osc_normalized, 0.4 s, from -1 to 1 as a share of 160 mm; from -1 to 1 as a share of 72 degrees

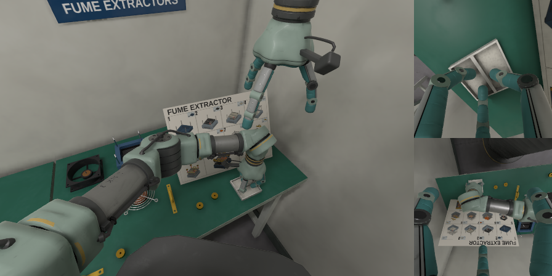R 449 -58 432, 0 0 -100, 0 100 0, 142, tips 0 -82 147, 71 41 147, -71 41 147. L 513 -74 24, 0 0 -100, 82 57 0, 26, tips 0 21 146, 18 -11 146, -18 -11 146. Base. Head 9 44. Camera 108 12 649, 71 12 -70, 16 -99 0

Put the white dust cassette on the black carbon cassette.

[0.000, 0.000, 0.000, 0.000, 0.000, 0.000, -1.00, 0.000, 0.000, 0.000, 0.000, 0.000, 0.000, 0.000, 0.000, 0.000, -0.002, -0.002, -0.017, -0.006, 0.001, 0.006, 0.62, 0.000, 0.000, 0.000, 0.000, 0.000, 0.000, 0.000, 0.000, 0.000, 0.000, 0.000, 0.000, 0.000, 0.000]
